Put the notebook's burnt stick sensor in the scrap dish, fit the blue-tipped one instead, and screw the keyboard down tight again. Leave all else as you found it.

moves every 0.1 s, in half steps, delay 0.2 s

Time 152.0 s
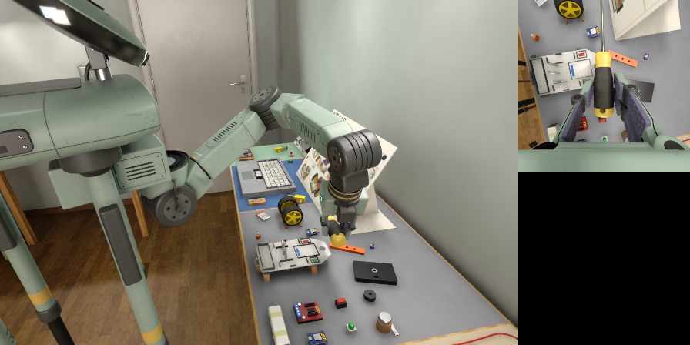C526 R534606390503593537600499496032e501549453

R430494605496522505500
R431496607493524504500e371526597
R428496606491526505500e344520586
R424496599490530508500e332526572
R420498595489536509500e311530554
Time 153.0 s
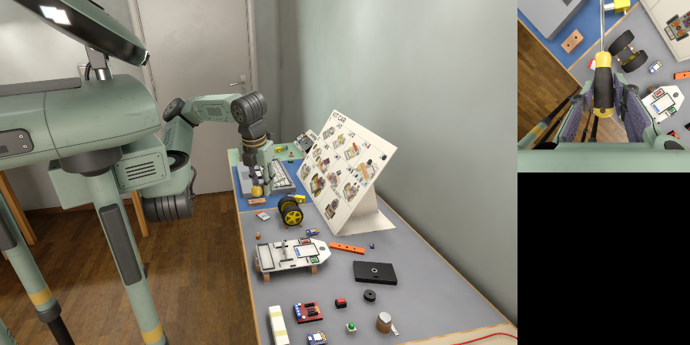C526 R493604441509599515583501444032e423564492

R388492557478560535500e393484438
R390488549478560539500e424466441
R399488544481556540500e453454448
R421490539485548538500e479442457
R452498529490536531500e501450477
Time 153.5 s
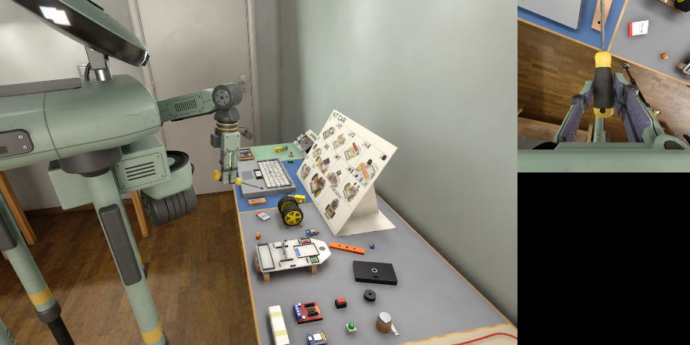C526 R464602458486599494543501410032e388565479

R488518520497520520500e522474502
R515538515500510509500e532498521
R521536509
R521520505
R525496504502500492500
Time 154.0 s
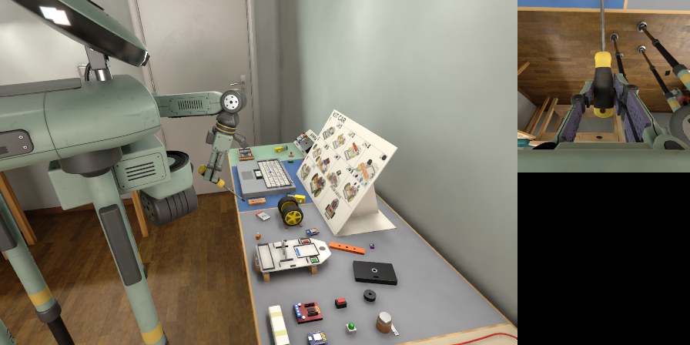C526 R454605465461592494516500401032e388557475

R533480507503500485500
R547472511504500477500
R557470512505500472500
R561476512504500470500
R564484513504500470500
